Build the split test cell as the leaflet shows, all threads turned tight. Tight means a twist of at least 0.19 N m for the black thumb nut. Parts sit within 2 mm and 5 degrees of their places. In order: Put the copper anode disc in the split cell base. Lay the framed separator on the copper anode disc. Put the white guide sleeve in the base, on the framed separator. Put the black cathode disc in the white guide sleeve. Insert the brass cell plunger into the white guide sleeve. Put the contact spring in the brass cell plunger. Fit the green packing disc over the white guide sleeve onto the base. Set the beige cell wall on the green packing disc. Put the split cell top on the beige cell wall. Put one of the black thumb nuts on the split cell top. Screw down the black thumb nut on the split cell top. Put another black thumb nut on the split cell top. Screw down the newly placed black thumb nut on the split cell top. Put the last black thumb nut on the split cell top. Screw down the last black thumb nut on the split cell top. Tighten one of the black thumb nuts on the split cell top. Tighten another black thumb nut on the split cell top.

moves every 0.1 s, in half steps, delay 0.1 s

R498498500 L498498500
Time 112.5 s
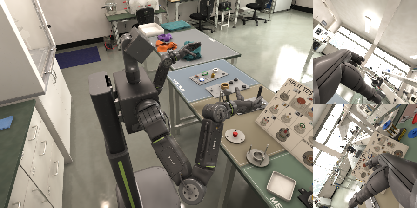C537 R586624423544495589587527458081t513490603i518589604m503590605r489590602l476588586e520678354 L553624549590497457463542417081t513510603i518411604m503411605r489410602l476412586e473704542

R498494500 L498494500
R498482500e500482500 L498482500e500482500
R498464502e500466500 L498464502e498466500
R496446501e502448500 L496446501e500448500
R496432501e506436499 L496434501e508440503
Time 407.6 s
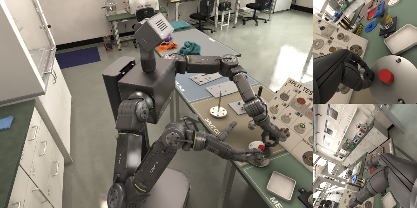C537 R555610351592495540540528412081t513490603i518589604m503590605r489590602l476588586e460663340 L617688412501600500412501547009t506476604i520446605m505462558r492465551l482466547e585628497

hold
Lt503483497i497515495
Lt496499500i502501500
Lt495502500i504499500
Lt496503500i503498500
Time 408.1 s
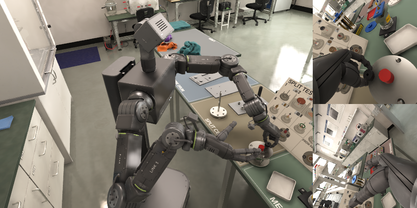C537 R555610351592495540540528412081t513490603i518589604m503590605r489590602l476588586e460663340 L617688412501600500412501547005t499473604i527449605m505462558r492465551l482466547e585628497

Lt502506500i498495500
Lt509508500i491493500
Lt514507500i486493500
Lt513504500i488497500
Lt508497499i493503499
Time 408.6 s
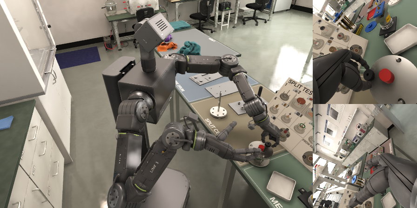C537 R555610351592495540540527412081t513490603i518589604m503590605r489590602l476588586e460663340 L617688412501600500412501547018t510481605i515441605m505462558r492465551l482466547e585628497

Lt504489498i499511498
Lt502484497i502515497
Lt498486497i502514497
Lt497486497i502514496
Lt497486496
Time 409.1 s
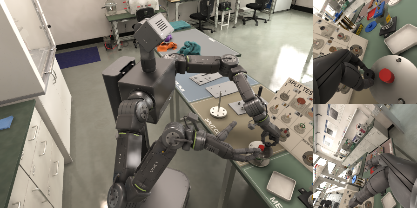C537 R555610351592495540540527412081t513490603i518589604m503590605r489590602l476588586e460663340 L617688412501600500412501547012t512478604i513445605m505462558r492465551l482466547e585628497

L500500502t498485496i504514495
Lt498484496i504515495
Lt498483497
Lt500482497i501515495
Li500515496
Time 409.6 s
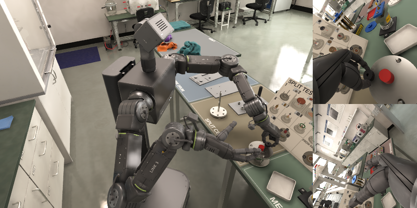C537 R555610351592495540540527412081t513490603i518589604m503590605r489590602l476588586e460663340 L617688412501600500412501547009t504476605i520447605m505462558r492465551l482466547e585628497

Lt503483498i499515496
Lt497497500i504503500
Lt495500500i505500500
Lt495501500i504498500
Lt499504500i500496500
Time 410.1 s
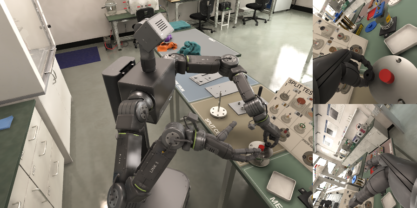C537 R555610351592495540540528412081t513490603i518589604m503590605r489590602l476588586e460663340 L617689412501600500412501547006t498474605i528449605m505462558r492465551l482466547e585628497

Lt506507500i494493500
Lt513508500i488493500
Lt515506499i487495499
Lt510500499i491501499
Lt505492498i497508498
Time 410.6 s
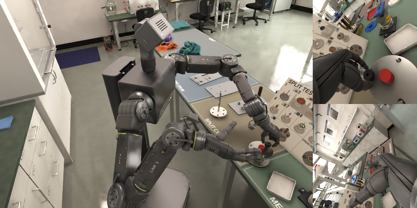C537 R555610351592495540540527412081t513490603i518589604m503590605r489590602l476588586e460663340 L617688412501600500412501547017t513481604i514441605m505462558r492465551l482466547e585628497

Lt502486497i501514497
Lt501484497i501515497
Lt498485497i502514497
Li503514496
Lt498485496
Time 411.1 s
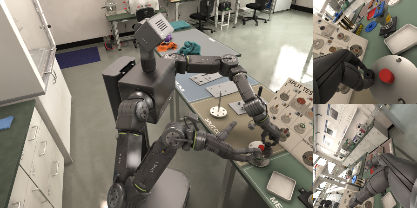C537 R555610351592495540540527412081t513490603i518589604m503590605r489590602l476588586e460663340 L617688412501600500412501547012t511478605i514445605m505462558r492465551l482466547e585628497

Lt498484496i504514495
Lt498483496i503515495
Lt499482497i503515495
Lt501482497i501515495
Lt503482498i500516496
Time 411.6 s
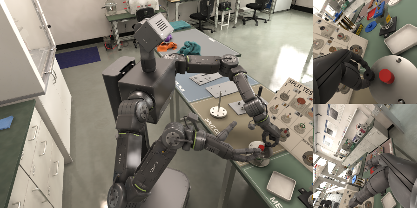C537 R555610351592495540540527412081t513490603i518589604m503590605r489590602l476588586e460663340 L617688412501600500412501547007t503474604i522448605m505462558r492465551l482466547e585628497

hold
Lt497500500i503500500
Lt496503500i503497500
Lt498504500i502496500
Lt503506500i497494500
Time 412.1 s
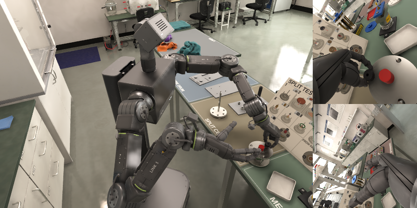C537 R555610351592495540540528412081t513490603i518589604m503590605r489590602l476588586e460663340 L617688412501600500412501547006t497474604i528448605m505462558r492465551l482466547e585628497

Lt510508500i490493500
Lt515507500i486494500
Lt512503500i488498500
Lt507496499i494505499
Lt503488497i500512497
